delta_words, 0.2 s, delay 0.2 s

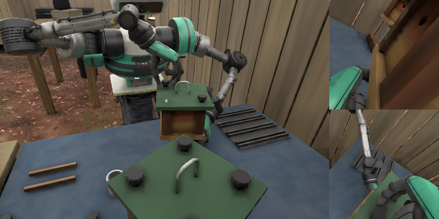R 5 255 613, 0 100 -1, 97 0 23, 31, tips 15 23 125, 24 70 126, 6 70 125, -10 40 66, -21 39 59. L 66 456 565, -91 30 -30, -31 0 95, 78, tips 15 1 125, 24 -92 125, 6 -92 125, -10 -42 56, -22 -42 51. Base. Camera 513, 0 51 86, 100 0 0

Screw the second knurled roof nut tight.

R right 1 down 1 away 1 tipaway 1 ccw 53 open 1t500500500r500500500l500500500 L right 0 tipaway 0 close 15t502463498i499520500m500519498r500499499l501500500 B500500500
